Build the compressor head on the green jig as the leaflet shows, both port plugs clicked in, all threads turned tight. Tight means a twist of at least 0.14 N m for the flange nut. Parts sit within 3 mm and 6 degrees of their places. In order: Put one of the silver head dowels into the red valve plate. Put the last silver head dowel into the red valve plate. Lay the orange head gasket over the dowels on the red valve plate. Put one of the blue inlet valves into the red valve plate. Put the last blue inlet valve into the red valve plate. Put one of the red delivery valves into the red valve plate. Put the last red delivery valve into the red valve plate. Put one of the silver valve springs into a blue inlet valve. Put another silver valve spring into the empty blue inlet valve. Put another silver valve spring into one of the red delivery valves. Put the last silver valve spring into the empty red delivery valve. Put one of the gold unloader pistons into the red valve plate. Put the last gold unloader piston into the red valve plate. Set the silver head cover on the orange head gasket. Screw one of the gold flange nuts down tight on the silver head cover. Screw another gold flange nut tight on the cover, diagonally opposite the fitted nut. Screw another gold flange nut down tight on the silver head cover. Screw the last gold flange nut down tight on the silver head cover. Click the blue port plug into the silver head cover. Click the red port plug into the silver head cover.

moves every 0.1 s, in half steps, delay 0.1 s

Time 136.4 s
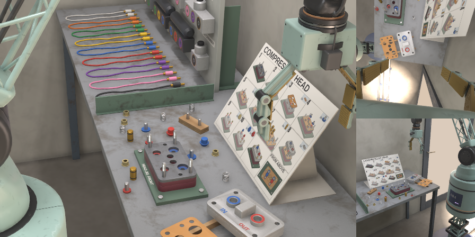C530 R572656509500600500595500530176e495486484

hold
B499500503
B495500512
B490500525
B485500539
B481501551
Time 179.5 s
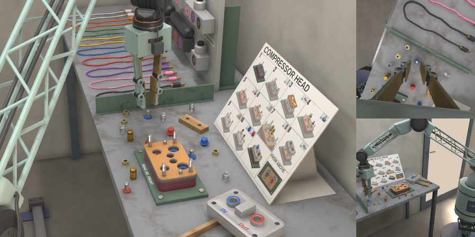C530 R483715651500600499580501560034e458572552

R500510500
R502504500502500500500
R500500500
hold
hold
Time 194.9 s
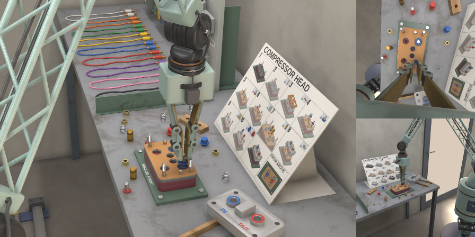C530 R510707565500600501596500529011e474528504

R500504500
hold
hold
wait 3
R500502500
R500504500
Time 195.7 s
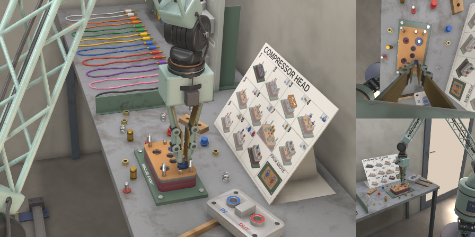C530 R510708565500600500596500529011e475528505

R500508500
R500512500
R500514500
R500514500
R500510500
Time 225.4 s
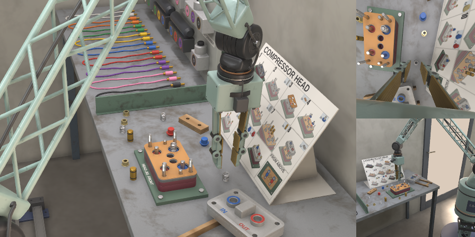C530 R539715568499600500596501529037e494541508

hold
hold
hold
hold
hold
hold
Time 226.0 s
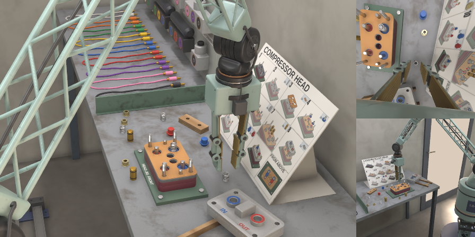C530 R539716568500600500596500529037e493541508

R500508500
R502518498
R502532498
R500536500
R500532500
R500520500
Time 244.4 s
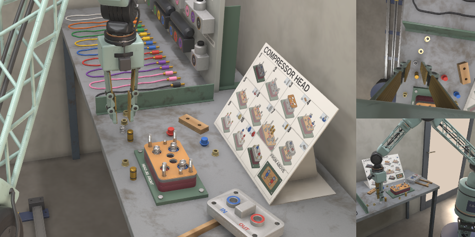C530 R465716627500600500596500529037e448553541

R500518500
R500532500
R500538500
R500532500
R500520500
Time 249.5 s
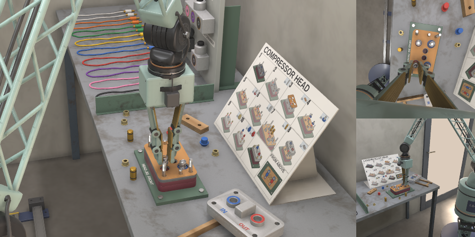C530 R498708562500600500596500529018e468526504

R500512500
R500512500
R500512500
R500512500
R500512500
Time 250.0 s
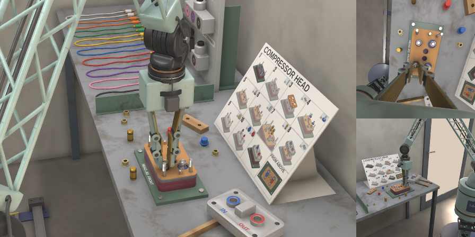C530 R498711562500600500596500529018e469527506

hold
hold
R500500500500500500497
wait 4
R498500500500500500508
hold
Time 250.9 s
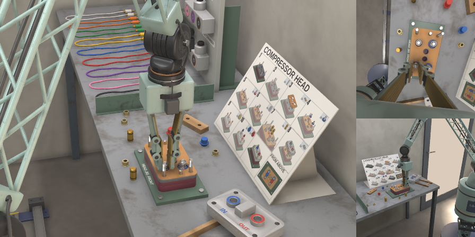C530 R498713562500600500596500529018e469528507

hold
hold
R502492500
R502476500
R498452504500500500510
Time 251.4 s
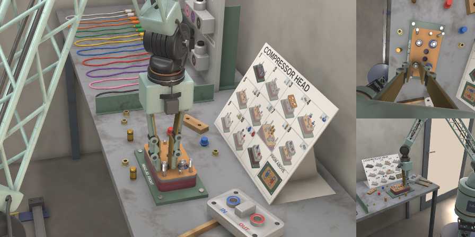C530 R498712562500600500596500529026e469527505

R492432513
R484430532
R472444559
R461468582
R454490595
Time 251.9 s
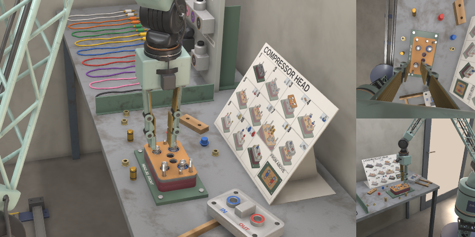C530 R494696571500600500596500529036e461522502

R451508601
R451520601
R451526601
R451532599
R454538595
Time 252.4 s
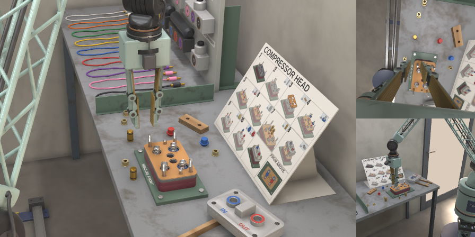C530 R481699596500600498596500529036e455533519

R457544587
R465546572
R475548553
R486542530
R494532513
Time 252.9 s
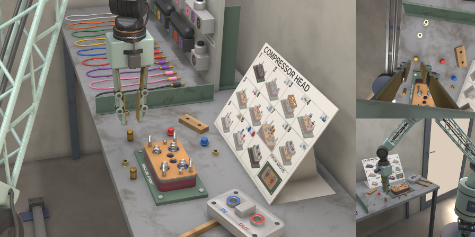C530 R472710615500600498596500529036e451545533

R499520504
hold
R500504498
hold
hold
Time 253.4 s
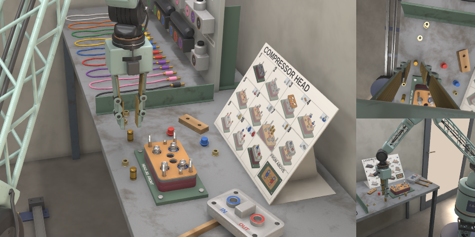C530 R472713615500600500596500529036e452546534

hold
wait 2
R500506500
R500514498
R502526498
R502530498
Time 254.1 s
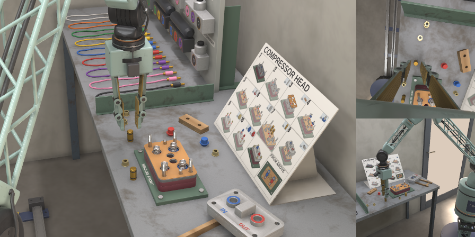C530 R472715615500600500596500529036e452547535

R500526498
R500516498
R500506500
R500504500
hold
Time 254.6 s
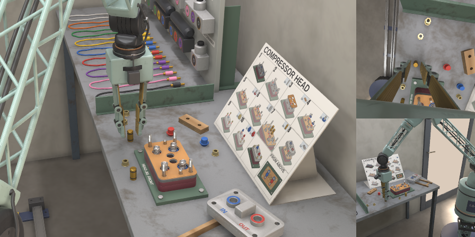C530 R472720615500600500596500529036e453549537

R500500500500500500464
hold
hold
hold
hold
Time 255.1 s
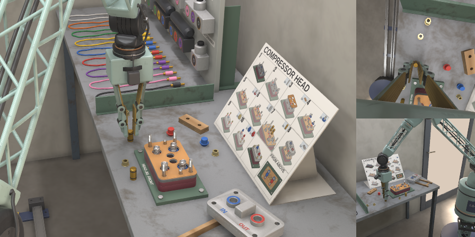C530 R472720615500600500596500529017e453549537

hold
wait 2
R500484498
R503462494
R514432482
R526414467
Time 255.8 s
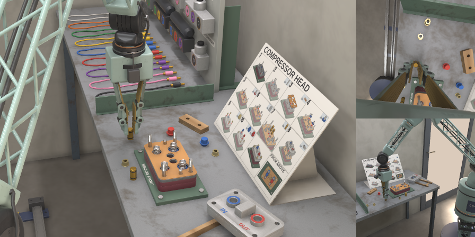C530 R472715614500600500596500529016e452545532

R541416447
R553428432
R563444421
R565454416
R570470412
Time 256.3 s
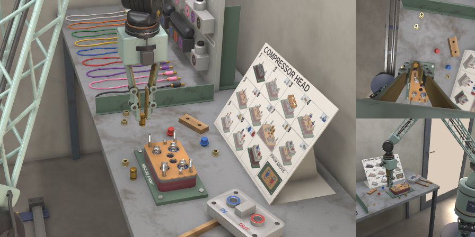C530 R485696598499600502596500529016e458530514

R570486412
R563510421
R551532434
R534552458
R517556478
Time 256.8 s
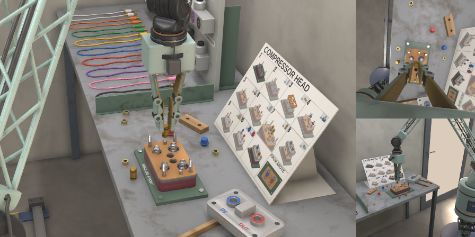C530 R500697578499600501596501529016e467527506

R507546493
R502530498
R500514500
hold
hold
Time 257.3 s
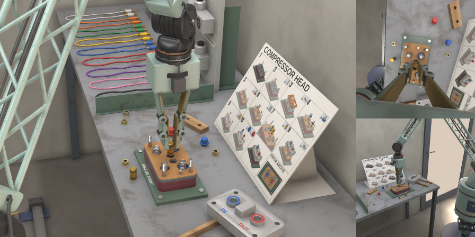C530 R502706577500600500596500529016e469530510

hold
hold
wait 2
R500502500
R500506500
R500514500
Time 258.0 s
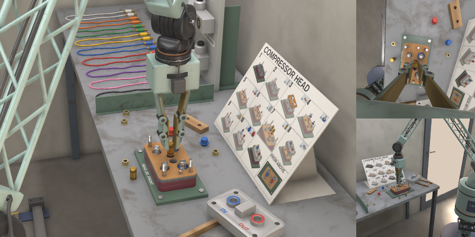C530 R502707577500600500596500529016e469530510

R500522500
R500526500
R500528500
R500528500
R500526500
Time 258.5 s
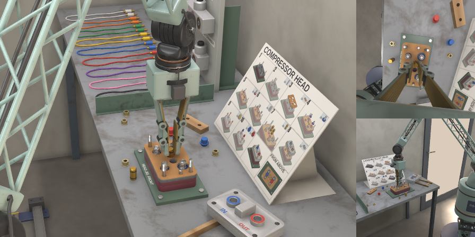C530 R502712577500600500596500529016e471533513

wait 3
R500504498
R500502498500500500510
R500500498500500500508
hold
R500500500
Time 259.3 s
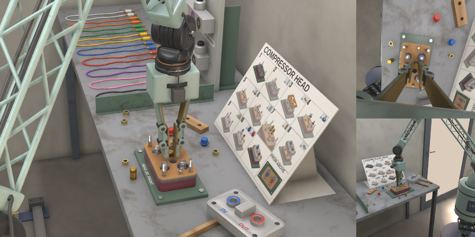C530 R502713577500600500596500529024e471534514

R500498502
R500486500
R498472500
R494452497
R488442496500500500512
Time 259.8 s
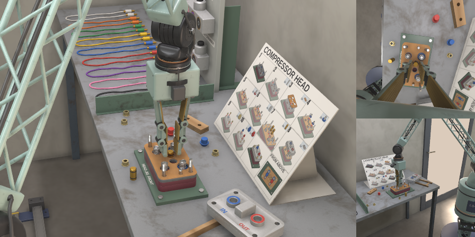C530 R502709577500600500596500529025e469531510

R473450490
R454472482
R433502475
R421522470
R423536470
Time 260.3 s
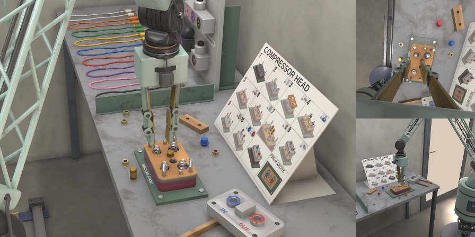C530 R491702572500600501596499529037e460524505

R433540473
R452540482
R469540488
R487530494
R494520497
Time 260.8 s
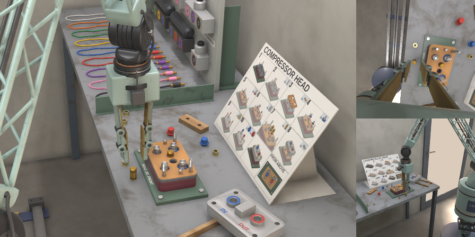C530 R477712567501600500596499529037e456526510

R500510500
hold
hold
hold
hold
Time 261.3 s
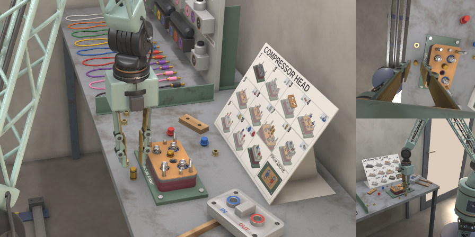C530 R477714567500600500596500529037e457527511

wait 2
R500506502
R500514502
R499524504
R499528504
R500526502
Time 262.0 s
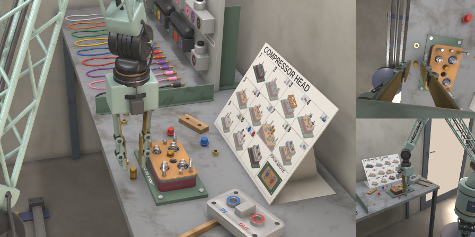C530 R477718568500600500596500529037e458530514

R500518500
R500508500
hold
hold
R500500500500500500463
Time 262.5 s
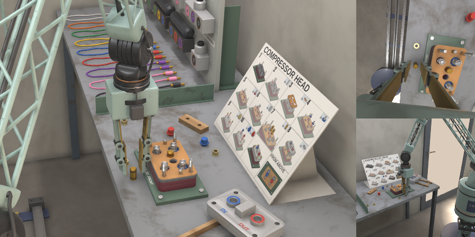C530 R477720568500600500596500529037e458531516

hold
hold
hold
hold
hold
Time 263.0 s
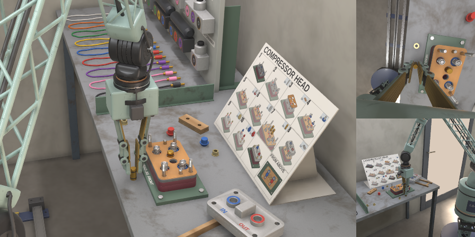C530 R477720568500600500596500529016e458531516

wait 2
R500486500
R500468500
R504442499
R512426500
R534418504
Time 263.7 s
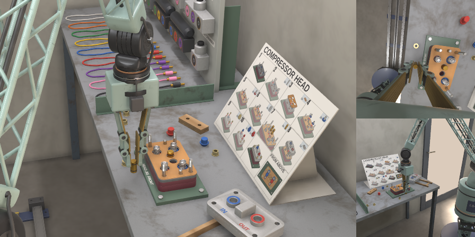C530 R478710568500600501596500529016e456525509

R556420507
R571430511
R577440510
R575462510
R567486509
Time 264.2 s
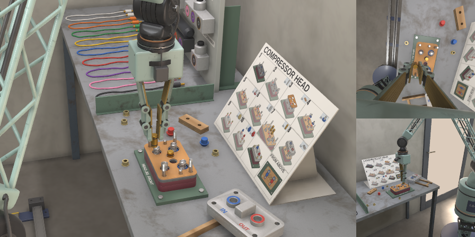C530 R495693570499600500596501529016e462520499

R554522507
R538546505
R520558503
R508554501
R502538500
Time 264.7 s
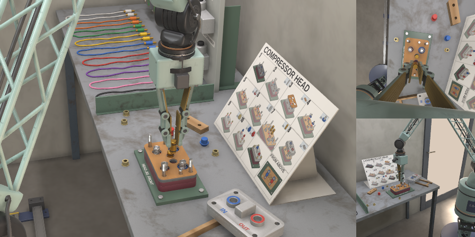C530 R503703572499600500596501529016e469527505

R500524500
hold
hold
R500500500
hold
hold
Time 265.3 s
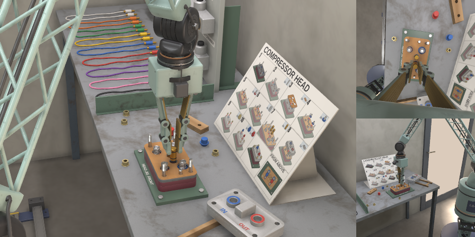C530 R503706571500600500596500529016e470528507

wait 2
R500502500
R500506500
R500514500
R500522500
R500528500
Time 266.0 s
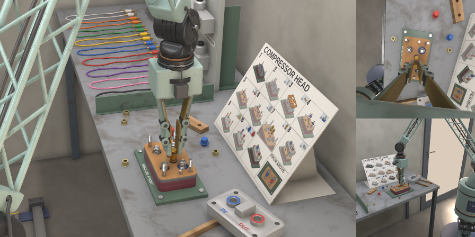C530 R504708572500600500596500529016e471530509

R500528500
R498526500
R498522500
R500516500
hold
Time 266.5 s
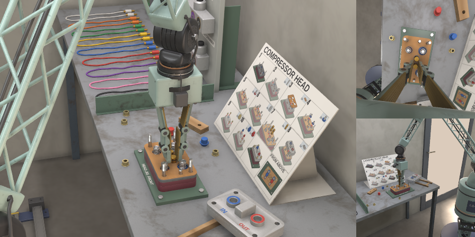C530 R503713572500600500596500529016e472532511

hold
R500504500
R500500500500500500510
R500500500500500500508
hold
hold
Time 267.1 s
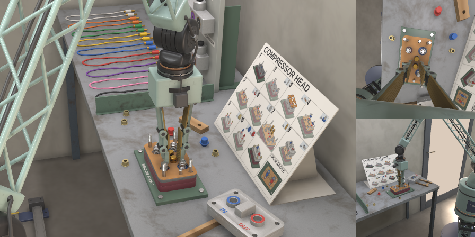C530 R503713572500600500596500529027e472532511

R500496500
R500482500
R501466496500500500540
R510452487500498500540
R521450475500494500540
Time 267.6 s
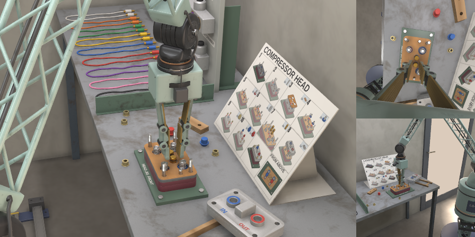C530 R504707571500600500596500529036e471528507

R543462449500490500540
R562476427500486500540
R574492413500484500540
R576498411498482500540
R574506411496482499529
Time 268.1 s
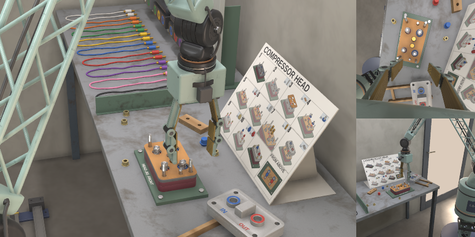C530 R519701553500600502591500541108e478523493

R576510411496484499500
R576514411498484498500
R576516411498482498500
R571522416496484498500
R564530424496486498500
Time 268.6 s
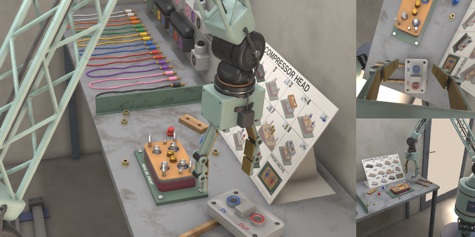C530 R539705530499600502584500555122e491523482

R550536440496488498500
R536538458496490498500
R519534478
R507526491
R502514500
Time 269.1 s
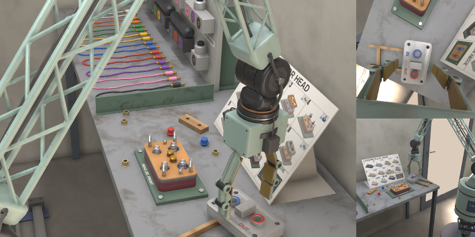C530 R547713520499600501580501560123e501527481

hold
hold
R500500500
hold
hold
hold
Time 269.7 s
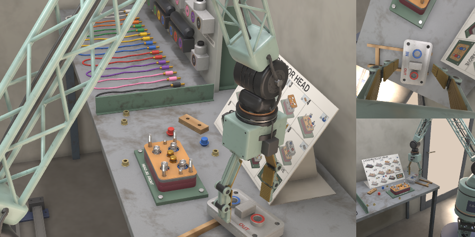C530 R547714520500600500580500560123e501528481

R500508500
R500518500
R500528500
R498534498
R498530498
R500520500500500498500
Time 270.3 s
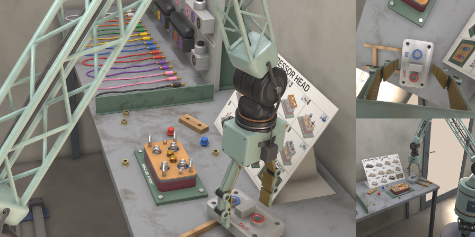C530 R547720520499600500580501560122e504532485

R500508500
R500504500
hold
hold
R500500500500500500460
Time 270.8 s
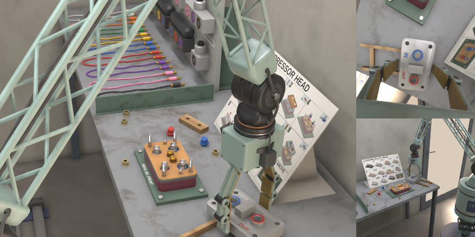C530 R547721520500600500580500560122e505532485

R500500500500500500460
R500500500500500500460
R500500500500500500460
R500500500500500500460
R500500500500500500490
